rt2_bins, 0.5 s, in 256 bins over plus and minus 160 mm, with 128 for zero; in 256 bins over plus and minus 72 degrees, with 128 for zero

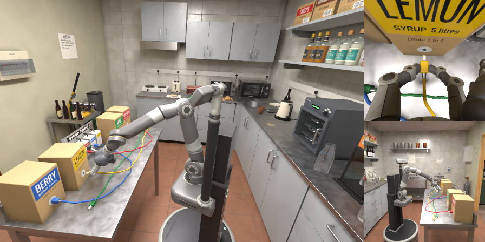R 561 353 75, 54 24 -81, 45 -89 4, 14, tips 0 -20 175, 30 126 155, 0 18 177, -30 126 155. Base. Camera -214 890 736, 37 -85 -37, -91 -41 4

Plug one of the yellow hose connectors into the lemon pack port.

0 137 132 129 128 128 128 254 128 128 128 128 128 128 128 128 128 128 128 128 128 128 128
